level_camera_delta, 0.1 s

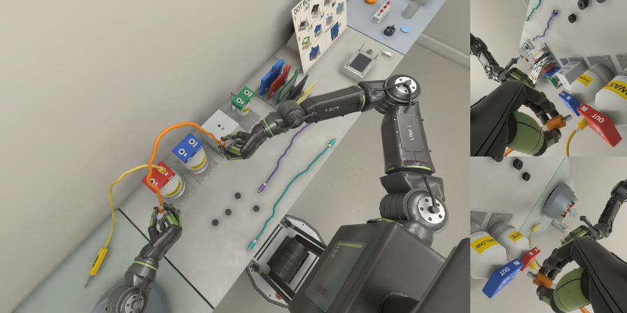R -47 614 267, -94 24 23, -17 27 -95, 13, tips 15 32 124, 24 60 125, 7 61 125, -10 42 56, -22 41 51. L -222 614 63, -38 24 89, -91 -26 -32, 11, tips 16 -33 124, 25 -60 126, 6 -59 125, -10 -43 56, -22 -41 51. Base. Camera 1670, -2 94 34, 100 2 0

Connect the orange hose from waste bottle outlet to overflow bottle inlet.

R448502496493509511487t503527490i497485494m499488495r500500500l500500500 L479501533511491494489t503472488i497516494m499512495r500500500l500500500 B500500500
